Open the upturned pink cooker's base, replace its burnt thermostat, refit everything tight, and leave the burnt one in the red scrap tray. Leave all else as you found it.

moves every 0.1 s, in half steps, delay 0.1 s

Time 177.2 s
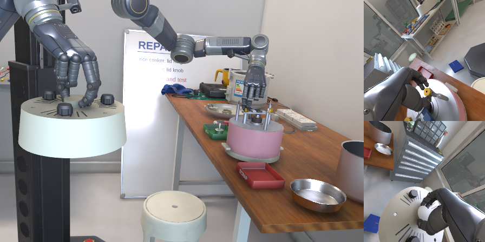C517 R453546406500600500589500454032t514523624i523570625m506571625r490543556l478542551e379553419 L565574548500600500530500596021t515471624i524435625m506435626r490460565l479461558e503533595

L498508500500536500500r500500501l500500501
hold
hold
hold
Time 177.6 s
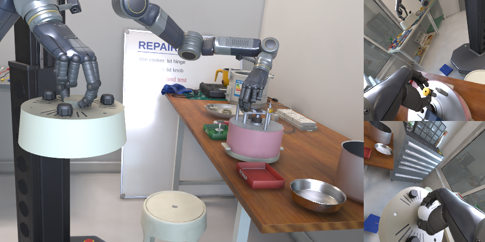C517 R453546406500600500589500454032t514523624i523570625m506571625r490543556l478542551e378553419 L566576548500600500551500586021t515471624i524435625m506435626r490460566l479461559e510529590

Lt500496500i500503500m500505500
Lt500495500i500504500
Li500504500
Lt501496499i499500500m500502499
Lt501490497i499502499m500505497r500500497l500500498
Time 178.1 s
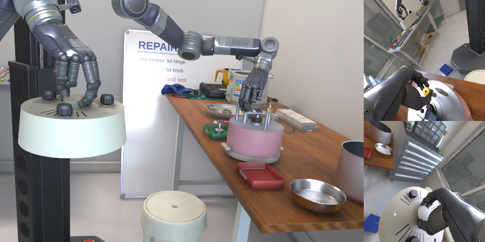C517 R453546406500600500589500454032t514523624i523570625m506571625r490543556l478542551e378553419 L565576548500600500550500586017t515470625i524438625m506438626r490460566l479461559e510529590

Lt501485495i499504498m500507496l501500497
L498498500500496498500t501486496r500500497
L496498501500478498500t500490497m499506498r500500497l501499497
L496498503500454500500i499504499r500500497e464522528
L496500503500424500500r500500497l500500498
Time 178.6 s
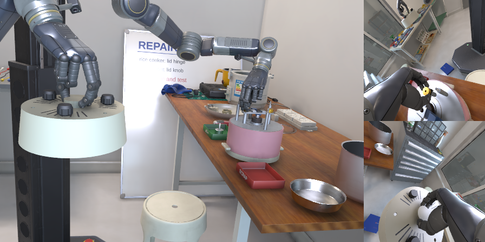C517 R453546406500600500589500454032t514523624i523570625m506571625r490543556l478542551e379553419 L566576548500600500544500590015t515468624i524438625m507438625r490460562l479460556e508530591

L496500503500400500500r500499497l500500498
L496500503500392498500e411558526
L498500500500390500500t502489497i500505499m500508497r500499498l500499498
L498500500500390500500t502488497i499506499m500509497r500499498l500499498
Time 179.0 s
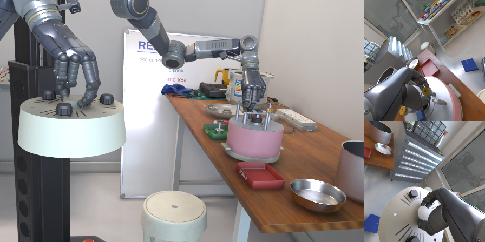C517 R453546406500600500589500454032t514523624i523570625m506571625r490543556l478542551e379553419 L565576549500600500488500599015t514468624i523437625m506437626r490459559l479460554e492541598

L498500500500390500500t502487496
L498500500500390500500t501487496r499499499l500499499
L498500500500388500500r499499499e475542459
Ri499487496 L498500502500388500500
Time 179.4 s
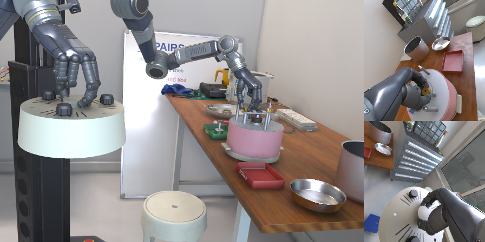C517 R453546406500600500589500454032t514523624i523570625m506571625r490543556l478542551e379553419 L565576548500600500414500550015t515468624i523438625m506438626r490458557l478459551e479552594

L498500500502390500500
L498500500502390500500e549510450
L500498502502392500500
L500496502502410500500
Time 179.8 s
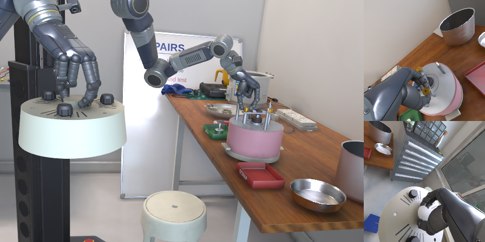C517 R453546406500600500589500454032t514523624i524569625m506571625r490543556l478542551e379553419 L565576548500600499404500470015t515468624i523438625m506438626r490457556l478458551e482558583

L498494500502432500500e553484465
L498494502500462500500
Lt500489497i500505498m500507497
Lt500490497i500504498
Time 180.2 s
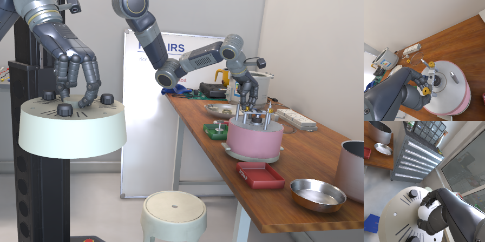C517 R453546406500600500589500455032t514523624i524569625m506571625r490543556l478542551e379553419 L565575548501600500432501427015t515468624i523438625m506438626r490457556l478458551e493556576

Lt499491498i500503499
L498500500m500506497
hold
hold
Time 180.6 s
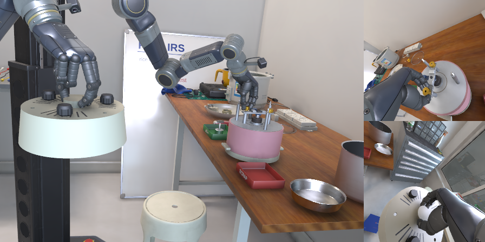C517 R453546406500600500589500454032t514523624i524569625m506571625r490543556l478542551e379553419 L565575548500600500432500427016t515469625i524438625m506438626r490457556l478458551e493556576

L498500502
hold
hold
L498496500
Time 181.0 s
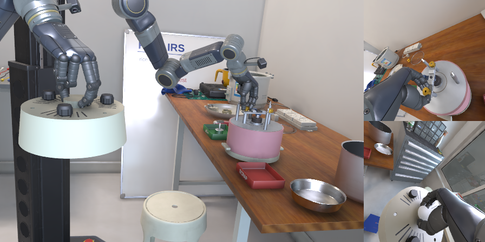C517 R453546406500600500589500454032t514523624i524569625m506571625r490543556l478542551e379553419 L565575548500600500432500427016t514469625i524438625m507438625r490457556l478458551e493556576

L498492500
L498480502
L496468503
L489456510t501490497
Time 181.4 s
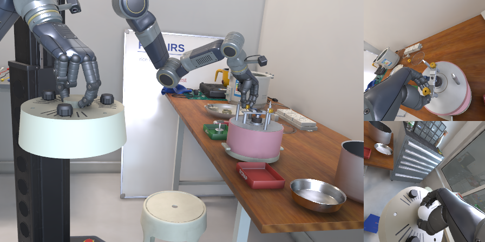C517 R453546406500600500589500454032t514523624i524569625m506571625r490543556l478542551e379553419 L565572548500600500432500427016t514469625i524438625m507438625r490457556l478458551e494555576

L477452524500504500500
L457468549500508500500e466506532
L438492570500512500500e429524537
L433516577500514500500e399538526
